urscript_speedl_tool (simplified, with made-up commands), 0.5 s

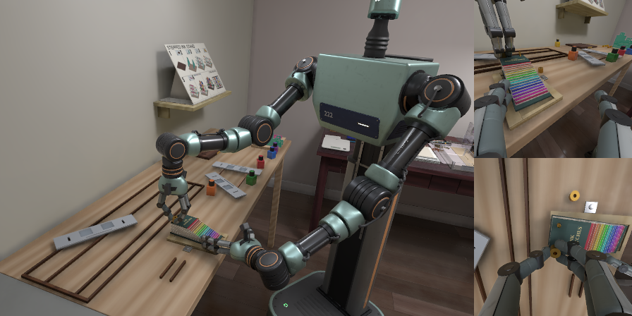R -169 546 807, 0 100 0, 97 0 -23, 5, tips 0 -11 145, 12 11 146, -12 11 146. L -1 583 776, -50 21 84, 86 0 51, 126, tips 0 75 145, 12 -74 147, -12 -74 146. Base. Camera 615, 2 39 92, 100 -5 0

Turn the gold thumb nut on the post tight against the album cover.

right: speedl(in_tool([0.005, 0.002, 0.001, -0.01, 0.00, 1.98]), a=5)
right: rq_move(255)
right: set_thumb([0.000, 0.000, 0.000])
right: set_index([0.000, 0.000, 0.000])
right: set_middle([0.000, 0.000, 0.000])
left: speedl(in_tool([0.000, 0.000, 0.000, 0.00, 0.00, 0.00]), a=5)
left: rq_move(0)
left: set_thumb([0.000, 0.000, 0.000])
left: set_index([0.000, 0.000, 0.000])
left: set_middle([0.000, 0.000, 0.000])
set_base([0.000, 0.000, 0.000])
